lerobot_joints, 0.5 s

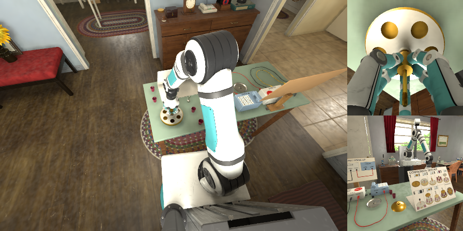R joints -16 32 114 0 33 -168, 519 134 81, 0 0 -100, -100 -8 0, 20, tips 0 -18 147, 18 -5 147, 11 14 147, -11 14 147, -18 -6 148. Torso joints 685. Base. Camera 11 180 837, 52 -6 -85, -12 -99 0
{"j1.pos": -16.2, "j2.pos": 32.4, "j3.pos": 114.2, "j4.pos": -0.1, "j5.pos": 33.3, "j6.pos": -168.5, "grip.pos": 13, "thumb_x.pos": 0.0, "thumb_y.pos": -18.4, "thumb_z.pos": 147.3, "index_x.pos": 17.9, "index_y.pos": -5.5, "index_z.pos": 146.9, "middle_x.pos": 10.6, "middle_y.pos": 14.4, "middle_z.pos": 147.4, "ring_x.pos": -10.6, "ring_y.pos": 14.2, "ring_z.pos": 147.1, "little_x.pos": -17.8, "little_y.pos": -5.8, "little_z.pos": 147.8, "t1.pos": 685.1, "forward.pos": 0.0, "left.pos": 0.0, "turn_left.pos": 0.0}

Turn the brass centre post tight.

{"j1.pos": -16.2, "j2.pos": 32.4, "j3.pos": 114.3, "j4.pos": 0.3, "j5.pos": 33.2, "j6.pos": -125.8, "grip.pos": 2, "thumb_x.pos": 0.0, "thumb_y.pos": -0.1, "thumb_z.pos": 136.1, "index_x.pos": -5.5, "index_y.pos": 1.7, "index_z.pos": 131.4, "middle_x.pos": -3.8, "middle_y.pos": -5.0, "middle_z.pos": 132.1, "ring_x.pos": 3.4, "ring_y.pos": -4.9, "ring_z.pos": 131.8, "little_x.pos": 6.2, "little_y.pos": 0.6, "little_z.pos": 131.5, "t1.pos": 685.1, "forward.pos": 0.0, "left.pos": 0.0, "turn_left.pos": 0.0}
